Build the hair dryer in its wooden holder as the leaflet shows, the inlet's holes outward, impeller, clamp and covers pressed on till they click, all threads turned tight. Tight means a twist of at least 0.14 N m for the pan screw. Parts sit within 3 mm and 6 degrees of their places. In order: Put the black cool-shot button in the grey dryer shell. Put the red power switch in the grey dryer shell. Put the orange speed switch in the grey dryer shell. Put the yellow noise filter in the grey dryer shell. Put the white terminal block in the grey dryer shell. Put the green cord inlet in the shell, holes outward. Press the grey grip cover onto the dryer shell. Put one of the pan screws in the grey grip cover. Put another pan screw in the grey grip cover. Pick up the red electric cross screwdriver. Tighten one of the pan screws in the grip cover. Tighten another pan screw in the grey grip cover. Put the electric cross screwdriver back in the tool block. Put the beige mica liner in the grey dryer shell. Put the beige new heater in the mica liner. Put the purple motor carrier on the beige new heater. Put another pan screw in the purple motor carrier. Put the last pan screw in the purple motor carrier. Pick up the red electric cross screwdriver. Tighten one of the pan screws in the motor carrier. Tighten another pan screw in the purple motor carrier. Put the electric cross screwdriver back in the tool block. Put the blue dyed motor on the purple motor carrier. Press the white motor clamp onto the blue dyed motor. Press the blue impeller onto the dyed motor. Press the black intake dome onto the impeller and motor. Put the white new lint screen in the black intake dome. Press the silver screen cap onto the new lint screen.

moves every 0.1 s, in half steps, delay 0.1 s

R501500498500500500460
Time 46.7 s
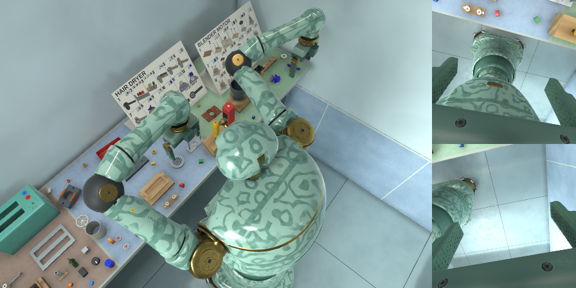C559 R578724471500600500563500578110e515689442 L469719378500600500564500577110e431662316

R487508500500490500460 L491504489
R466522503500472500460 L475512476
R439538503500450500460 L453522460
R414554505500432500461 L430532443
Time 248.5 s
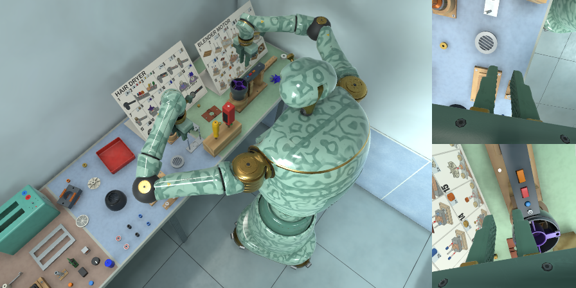C559 R528761517499600499569500427022e600705504 L461749407500600501575500433018e442714339

R579516592501514498500
R575526588502514501500
R568542579502512501500
R552562559501510498500
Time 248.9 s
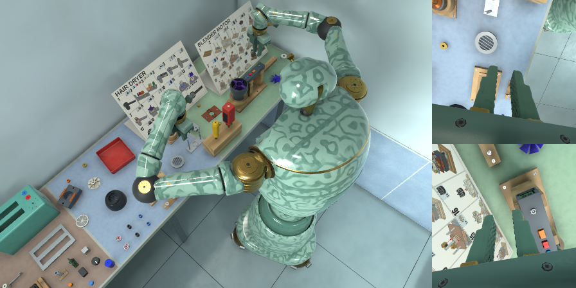C559 R544765536499600499561500420022e610707505 L461749407500600501575501433018e442714339

R534578537501506498500
R517588519
R507590508502502501500
R502578501
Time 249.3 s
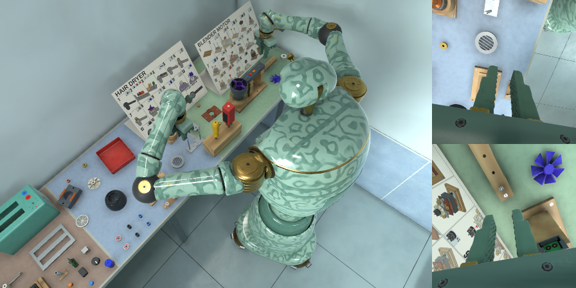C559 R552781546500600499557499418022e612715506 L461749407500600501575501433018e442714339

R499558497
R499530497
R501510498
hold
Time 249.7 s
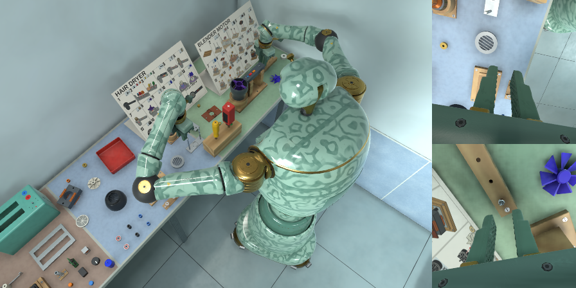C559 R553794546500600500556500417022e610722505 L461749407500600501575501433018e442714339

hold
R507514504
R513528510
R513534510
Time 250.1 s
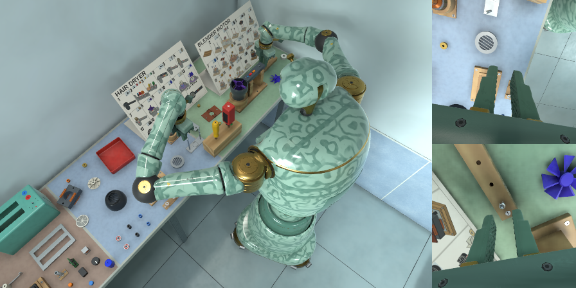C559 R554797547500600500556500417022e611723505 L461749407500600501575501433018e442714339

R508530507
R504520500
hold
hold
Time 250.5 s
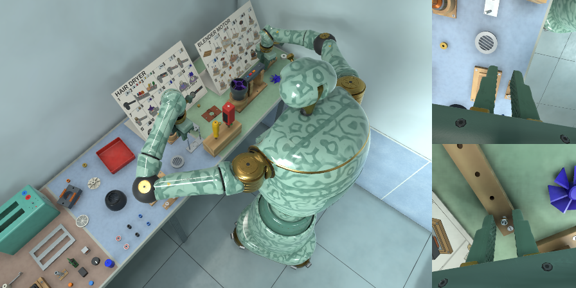C559 R555802548500600500556500417022e610726505 L461749407500600501575500433018e442714339

R500498500
R500498500501500498485
hold
R501498498500500500500
hold
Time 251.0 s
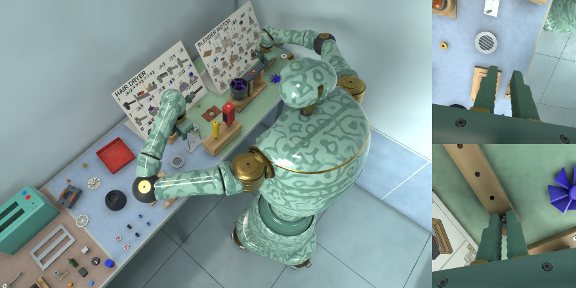C559 R555802548500600500556500417008e610726505 L461749407500600501575500433018e442714339

R500496500
R500480500
R500460500
R501428498
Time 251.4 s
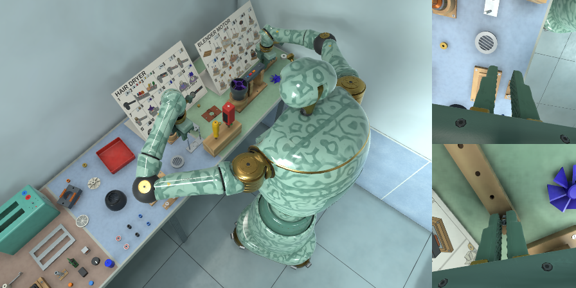C559 R555800548500600500556500417008e610725505 L461749407500600501575500433018e442714339

R501400498
R497382494
R493380484
R479394456498498499500
